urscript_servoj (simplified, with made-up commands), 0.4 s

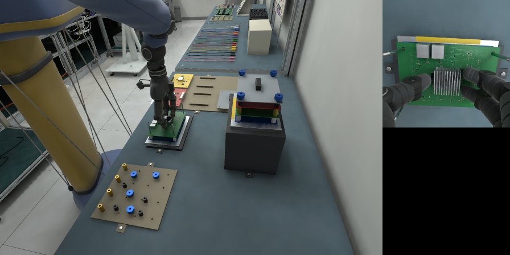R joints 76 61 -113 122 -62 -25 75, 504 -354 63, 1 0 -100, 31 95 0, 48, tips 0 -35 177, 15 35 178, -15 35 178. Torso joints 903. Base. Camera 570 -1029 538, 3 78 -62, 99 -10 -7
servoj([1.3246, 1.0624, -1.9765, 2.1258, -1.0802, -0.4283, 1.3012])
rq_move(175)
set_thumb([0.000, -0.035, 0.177])
set_index([0.015, 0.035, 0.178])
set_middle([-0.015, 0.035, 0.178])
set_torso([0.903])
set_base([0.000, 0.000, 0.0000])

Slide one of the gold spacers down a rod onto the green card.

servoj([1.3480, 1.0760, -1.9625, 2.1537, -1.1156, -0.4132, 1.3233])
rq_move(211)
set_thumb([0.000, -0.023, 0.177])
set_index([0.015, 0.023, 0.178])
set_middle([-0.015, 0.023, 0.178])
set_base([0.000, 0.000, 0.0003])
